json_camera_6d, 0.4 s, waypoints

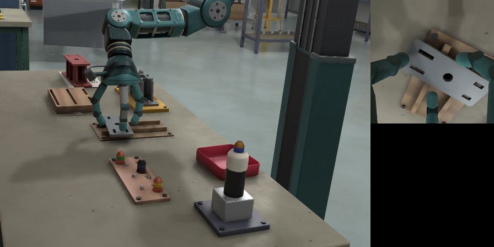R -162 -6 1245, -4 98 21, -28 -21 94, 75, tips 0 -45 153, 39 23 152, -40 23 153. Base. Camera 461, 8 -94 -33
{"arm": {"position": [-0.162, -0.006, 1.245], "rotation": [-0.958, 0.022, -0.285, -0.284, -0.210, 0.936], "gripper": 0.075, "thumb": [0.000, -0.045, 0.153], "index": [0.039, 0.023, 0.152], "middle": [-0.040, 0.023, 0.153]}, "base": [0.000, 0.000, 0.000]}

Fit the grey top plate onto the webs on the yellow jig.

{"arm": {"position": [-0.163, 0.000, 1.247], "rotation": [-0.958, 0.024, -0.285, -0.282, -0.244, 0.928], "gripper": 0.051, "thumb": [0.000, -0.031, 0.153], "index": [0.033, 0.020, 0.152], "middle": [-0.034, 0.019, 0.153]}, "base": [0.000, 0.000, 0.000]}
